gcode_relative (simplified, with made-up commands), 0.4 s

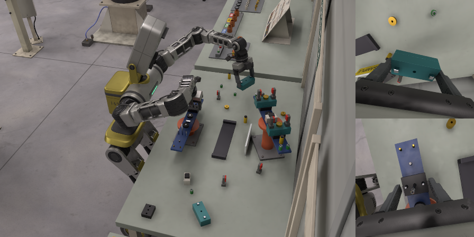R 283 91 959, 0 30 -95, 100 0 0, 65. L 518 307 1010, 25 -16 -95, 53 85 0, 96. Base. Camera 743 -1414 2206, -26 72 -64, 95 30 -5

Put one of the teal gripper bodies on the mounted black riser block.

T1 G91 G1 X-0.9 Y-81.7 Z21.7 A-1.2 B0.2 C-0.1 S64.8
T2 G91 G1 X-81.3 Y-72.8 Z24.3 A0.0 B-0.3 C-22.1 S85.6
